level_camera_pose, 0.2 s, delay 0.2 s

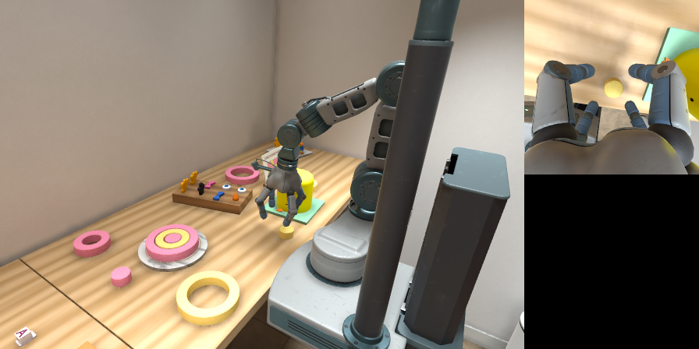R 67 522 877, -9 99 6, 91 6 40, 82, tips 0 -50 158, 50 0 158, 0 50 158, -51 0 158. Base. Camera 609, 1 41 91, 100 -3 0
R517631469491599506591506540082t500500500i500500500m500500500r500500500 B500500500

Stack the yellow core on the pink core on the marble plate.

R523637467491599506594506534082
